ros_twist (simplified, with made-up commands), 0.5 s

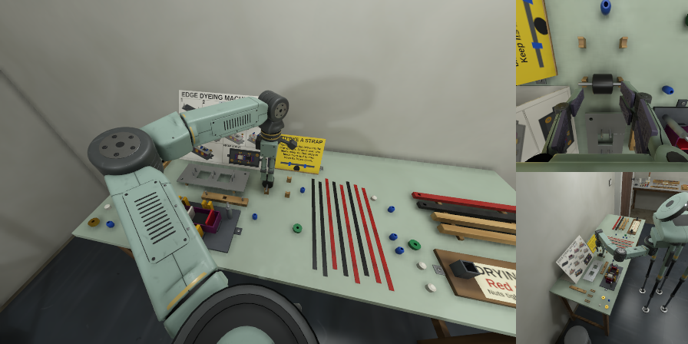R 714 -125 88, 0 0 -100, -94 35 0, 60. Base. Camera 237 -12 552, 71 -11 -70, -15 -99 0

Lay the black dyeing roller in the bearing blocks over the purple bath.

twist: {linear: {x: -0.003, y: -0.001, z: -0.050}, angular: {x: 0.00, y: 0.00, z: 0.00}}
gripper: {position: 0.060}
cmd_vel: {linear: {x: 0.000, y: 0.000}, angular: {z: 0.000}}
